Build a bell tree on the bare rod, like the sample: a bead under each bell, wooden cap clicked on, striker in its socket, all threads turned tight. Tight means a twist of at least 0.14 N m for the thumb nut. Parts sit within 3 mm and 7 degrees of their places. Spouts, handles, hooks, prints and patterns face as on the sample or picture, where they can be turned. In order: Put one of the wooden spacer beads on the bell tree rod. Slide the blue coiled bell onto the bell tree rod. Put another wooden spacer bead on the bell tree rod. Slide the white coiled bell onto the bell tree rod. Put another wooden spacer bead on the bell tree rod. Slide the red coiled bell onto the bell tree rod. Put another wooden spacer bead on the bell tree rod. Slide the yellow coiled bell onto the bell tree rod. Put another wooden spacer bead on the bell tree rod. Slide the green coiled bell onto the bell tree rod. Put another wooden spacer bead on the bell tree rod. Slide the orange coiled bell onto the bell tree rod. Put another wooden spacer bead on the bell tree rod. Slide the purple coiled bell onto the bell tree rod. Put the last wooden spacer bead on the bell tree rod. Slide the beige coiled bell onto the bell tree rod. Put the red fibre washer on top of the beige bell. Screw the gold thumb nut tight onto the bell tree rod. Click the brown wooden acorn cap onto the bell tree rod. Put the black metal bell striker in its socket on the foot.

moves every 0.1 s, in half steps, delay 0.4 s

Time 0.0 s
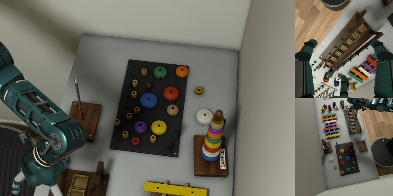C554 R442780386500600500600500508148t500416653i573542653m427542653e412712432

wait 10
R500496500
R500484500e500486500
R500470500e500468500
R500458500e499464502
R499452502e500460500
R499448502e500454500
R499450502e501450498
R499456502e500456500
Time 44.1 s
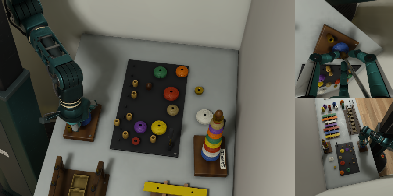C554 R451814467506588546511453588030t500477651i521512653m480512653e414746511

R498486459t500483500i514508500m486508500
R504480448500498500500t500485500i513507500m487508500
R516474447497494500500
R532470454494488501500
R554464463492482501500
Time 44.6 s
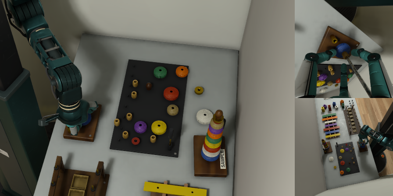C554 R450814464506588546511453588046t500468653i527516653m473516653e415746509

R574458470489476502500
R589458484487472501500
R595464496487470498500
R594468504485468497500
R592472510485468497500
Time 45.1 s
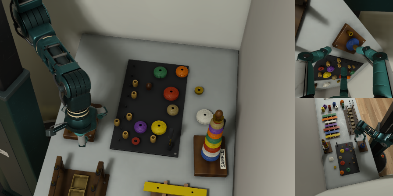C554 R459805451501590543502457590075t500454653i539523653m460523653e421744498

R587476517486468495500
R585480520485468494500
R585482523486468492500
R584486525488466493500
R584488525488466493500
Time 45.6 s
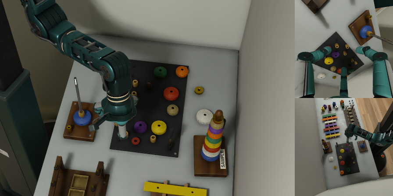C554 R483797451491595529475470592075t500454653i539523653m460523653e433741493

R584490527487468491500
R583492532488468489500
R585494533490468490500
R588496535491468488500
R592498538491466488500
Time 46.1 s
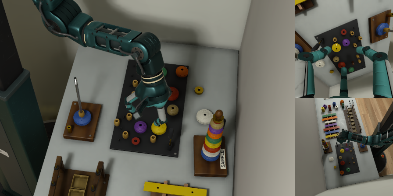C554 R506793456490599514446483582075t500454653i539523653m460523653e443738494

R592504540493468490500
R592508540494470491500
R584510537498476493500
R571510532498482496500
R551510522500488497500
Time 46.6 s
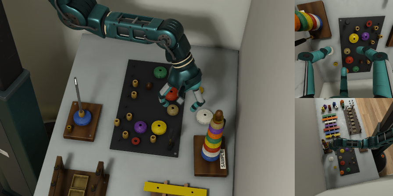C554 R530792465497600502422496563075t500454653i539523653m460523653e454734497

R529506514501492498500
R512502507
hold
hold
hold
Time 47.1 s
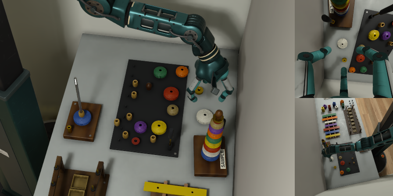C554 R549795473500600500412500548075t500454653i540523653m460523653e470723498

R500502500
R500510500e500508500
R500522500e500524500
R498538499e500538500
R500548500e503540500
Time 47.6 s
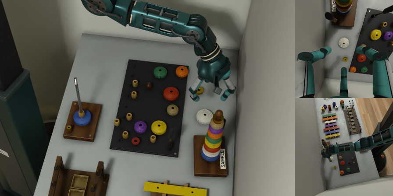C554 R549795474500600500412500547075t500454653i540523653m460523653e472721498

R500552500e504538498
R500546500e503540500
R500542500e500540500
R500538500e500542500
R500540500e500542500
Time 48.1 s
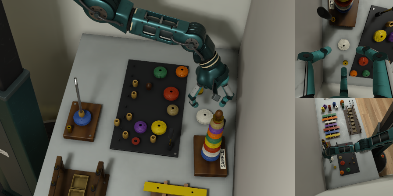C554 R549804474500600500412500547075t500454653i540523653m460523653e472727497

R500540500e500542500
R500536500e497544500
R500524500e494544501
R500512500e496526502
hold
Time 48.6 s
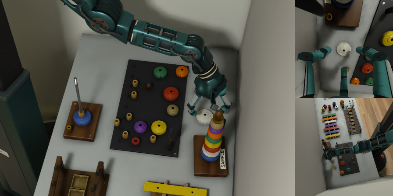C554 R549814474500600500412500547075t500454653i540523653m460523653e472738497

hold
hold
hold
R497516500t500504500i497498500m503498500
R497530500t500506500i495497500m504497500
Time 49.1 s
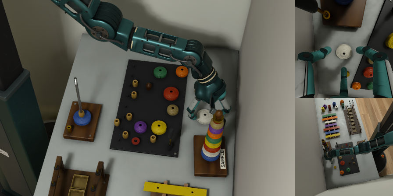C554 R550820474500600500412500547075t500454653i540523653m460523653e472746497

R497534500
R500530500t500506500i495497500m505497500
R500520500t500506500i495497500m505497500
R500508500t500506500i495497500m505497500
Rt500506500i495497500m505497500
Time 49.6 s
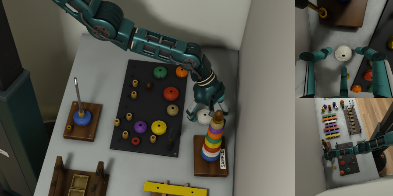C554 R549824474500600500412500547068t500458653i537521653m463521653e473745497

R500500500t500506500i495497500m505497500
Rt500506500i495497500m505497500
Rt500502499i497498499m502499499
Rt500505498i493496497m506496498
Rt500508497i489493496m511494496
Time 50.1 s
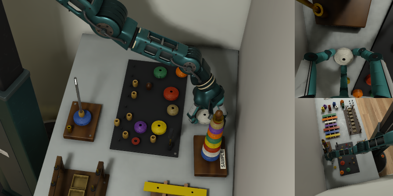C554 R549827474500600500412500547054t500466653i530518653m469518653e475742497

Rt500509497i489494496
R500500500
hold
hold
hold
R500490500e500490500
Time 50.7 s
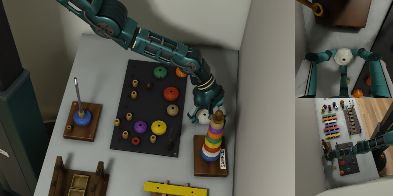C554 R549827474500600500412500547048t500468652i528516653m471517652e475742497

R500476500e500476500
R500462500e499466502
R497450500e492468501
R497446500e490466503
R500450500e497460500
R500460500e503456500
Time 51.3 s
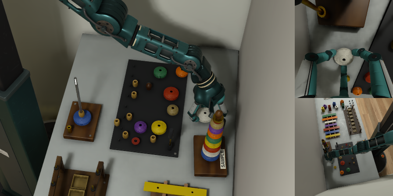C554 R549824474500600500412500547048t500468652i528516653m471517652e475739496

R500460500e502458501
R500458500e500458500
R499460502e500458500
R499464502e504454501
R500474500e511450498
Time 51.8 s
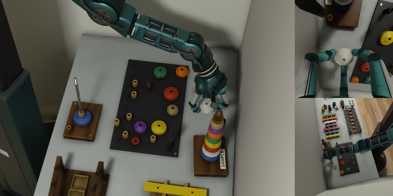C554 R549811474500600500412500547048t500468652i528516653m471517652e474729497

Re510470497
hold
hold
hold
hold
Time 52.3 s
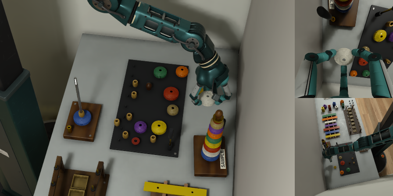C554 R549802474500600500412500547048t500468652i528516653m471517652e475717497

R486494499500502500500
R468486499500506500500
R447480498500514500500
R434470496500518500500
R422464495500524500500
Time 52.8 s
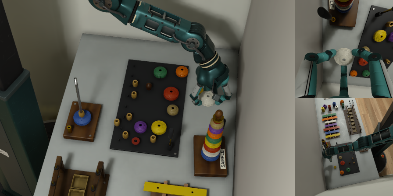C554 R549802474500600500412500547048t500468652i528516653m471517652e476716496

R410458494499530502500
R403456493499534502500
R400456494500538500500
R403456493502540501500
R408456494500538503500
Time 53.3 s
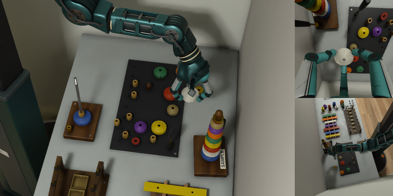C554 R533795473501600500421500561048t500468652i528516653m471517652e457733500

R410456494500538503500
R412460495500540503500
R410460494499540502500
R409460492499540502500
R406460493500540503500
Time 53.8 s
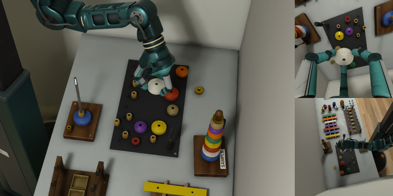C554 R507783472501600500445500584048t500468652i528516653m471517652e437742505

R403460493502540501500
R399464492499538502500
R396468493499536502500
R398476494500532503500
R408486494500526503500
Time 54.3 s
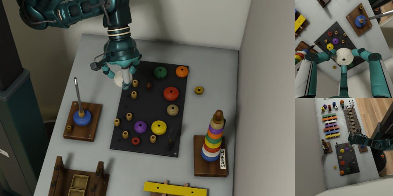C554 R482773470501600500479500598048t500468652i528516653m471517652e425745508

R425494494500520503500
R449500495499514502500
R472502497
hold
R498500499
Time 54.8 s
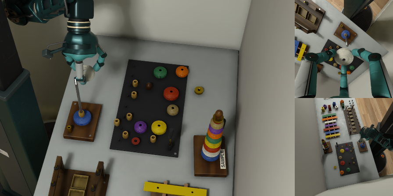C554 R456766469501600500508500600048t500468652i528516653m471517652e411746513

hold
hold
R500508500
R500516500
R500522500
R500524500
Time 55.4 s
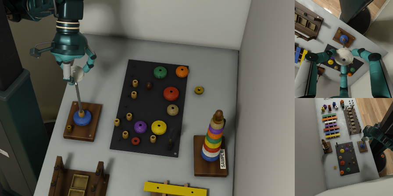C554 R451766468500600500512500599048t500468652i528516653m471517652e407746516

R501524498
R500522500
R500520500
R500522500503500500500
R500530497512502497500
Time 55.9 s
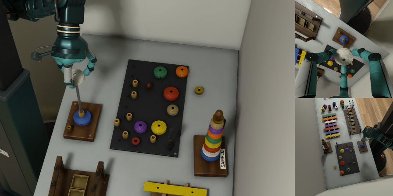C554 R451770468500600500512500599048t500468652i528516653m471517652e405745517

R500540497522502497500
R501542496530500497500
R501540496535498496500
R499538494535500496500
R498540496535500496500
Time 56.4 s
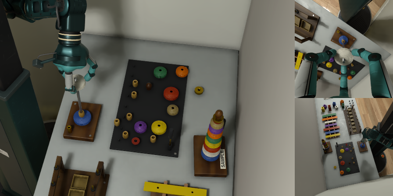C554 R451776468500600502512498599048t500468652i528516653m471517652e403745519

R500546497534500495500
R500556497528500496500
R500572497516500499500
R500586500t500505499i489495496
R500584503i488495496
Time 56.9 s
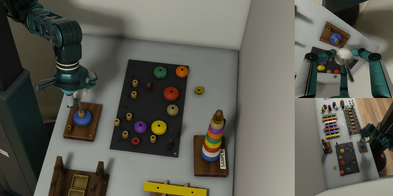C554 R451788468504594534512466593048t500469652i528516653m471517652e411746515

R500574503500500500500i488495496m512494496
R499556502i488495496m512494496
R499538502i488495496m511494496
R500522503i488495496m511495496
Ri488495496m512495496
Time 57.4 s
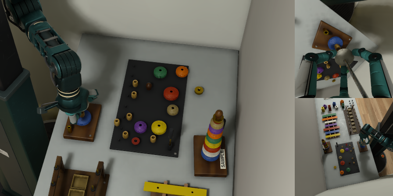C554 R451805468506588547511453588048t500470651i529517653m471517652e413746512

Ri488495496m511495497
Ri487495496m511495497
R499502502t500504499i490496497m508496498
Rt500501500i497499499m503499499
R500504500t500499500i501500500m500500499
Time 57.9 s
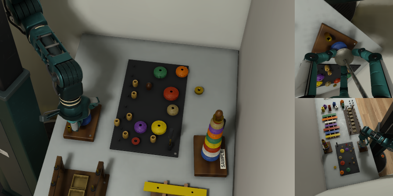C554 R451814468506588547511453588048t500469652i529517653m471517652e413746511

R500502497t500499500i501501500m499500500
R499496492t500498500i502501500m499501500
R498484489t500497500i502501500m498501500
R498478489t500493500i505503500m496502500
R499484494i504502500m496503500
Rt500495500m498501500
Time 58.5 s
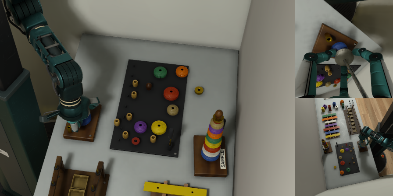C554 R451814468506588547511453588051t500468652i530517653m469518652e413746511

hold
R500500500
hold
R500500497t500502501i497498500m502499501
R498496489t500507501i492495500m507496501
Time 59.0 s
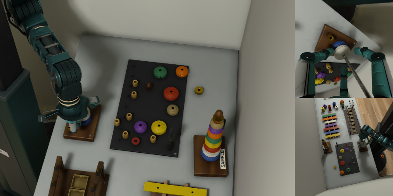C554 R450811466506588547511453588063t500461652i535520653m465520652e414746510

R497494480t500511501i490494500m510494500
R497492470t500508498i489494497m511494497
R502490464t500502500i498499500m502499500
R515490463499502502500t500504499i496498499m504498499
R530494470496502502500t500515495i484491493m516491493
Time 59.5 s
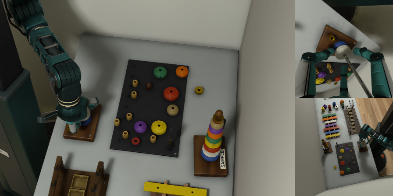C554 R450810465506588547511453588059t500462653i532519653m467519653e414746510

R553500479492506501500t500501500i500500501m501500500
R573504489484510501500i504502502
R584508507480514503500
R589512524476516505500t500497501
R587514544474518505500
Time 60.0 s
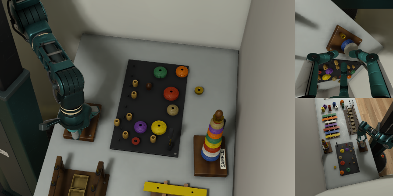C554 R454808456506589545512455588024t500478650i517510649m482510649e418745503

R579516561472520507500
R567518574472522507500
R557518584472522507500
R547518592477520508500
R538518593481518509500
